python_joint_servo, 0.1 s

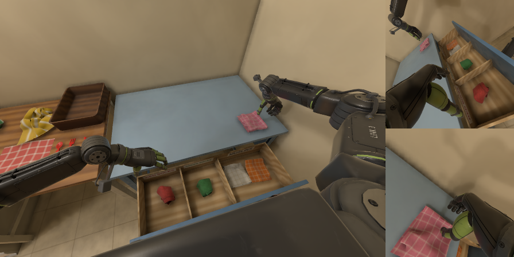R joints 78 61 -97 69 59 -77 105, 508 -551 895, 0 10 -100, 4 -99 -10, 52, tips 15 13 124, 21 81 125, 4 80 125, -12 81 122, -28 83 109. L joints 60 53 -82 122 81 -52 -25, 329 91 904, -1 1 -100, -3 100 1, 96, tips 15 11 123, 21 -104 125, 4 -104 125, -13 -105 122, -28 -103 103. Torso joints 473. Base. Head -15 52. Camera 96 -21 1434, 59 -16 -79, -26 -97 0
right.servo_j([1.363, 1.057, -1.692, 1.197, 1.024, -1.351, 1.833])
right.gripper.move(0.052)
right.move_thumb(0.015, 0.013, 0.124)
right.move_index(0.021, 0.081, 0.125)
right.move_middle(0.004, 0.080, 0.125)
right.move_ring(-0.012, 0.081, 0.122)
right.move_little(-0.028, 0.083, 0.109)
left.servo_j([1.046, 0.927, -1.433, 2.137, 1.419, -0.908, -0.438])
left.gripper.move(0.096)
left.move_thumb(0.015, 0.011, 0.123)
left.move_index(0.021, -0.104, 0.125)
left.move_middle(0.004, -0.104, 0.125)
left.move_ring(-0.013, -0.105, 0.122)
left.move_little(-0.028, -0.103, 0.103)
torso.move(0.473)
base.move(0.000, 0.000, 0.000)
head.move(-0.263, 0.909)

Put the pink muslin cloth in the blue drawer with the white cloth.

right.servo_j([1.351, 1.049, -1.692, 1.183, 1.024, -1.341, 1.837])
right.move_ring(-0.012, 0.080, 0.122)
right.move_little(-0.027, 0.082, 0.109)
left.move_thumb(0.015, 0.011, 0.124)
left.move_index(0.021, -0.103, 0.124)
left.move_ring(-0.013, -0.105, 0.121)
head.move(-0.265, 0.909)
